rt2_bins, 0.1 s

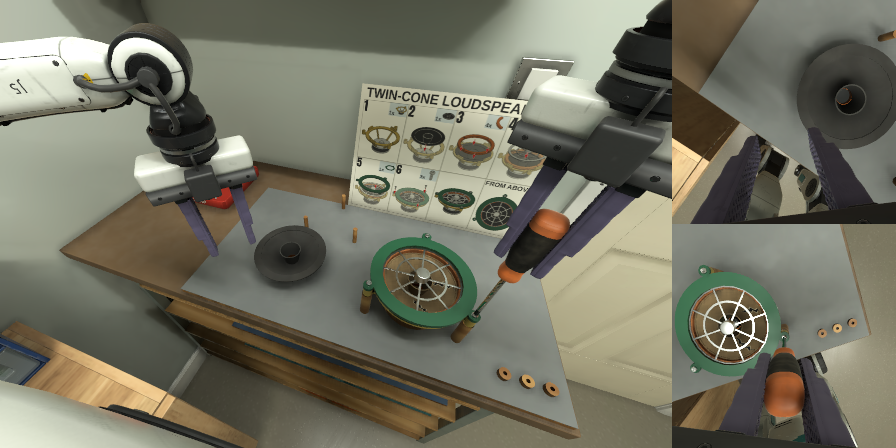R 378 -137 247, 0 0 -100, -53 -85 0, 29. L 379 266 149, 0 0 -100, 66 -75 0, 51. Base. Head 15 45. Camera 148 21 476, 68 18 -71, 26 -97 0

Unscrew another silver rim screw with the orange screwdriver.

0 128 128 128 128 128 171 217 128 128 128 128 128 128 154 128 128 128 128 128
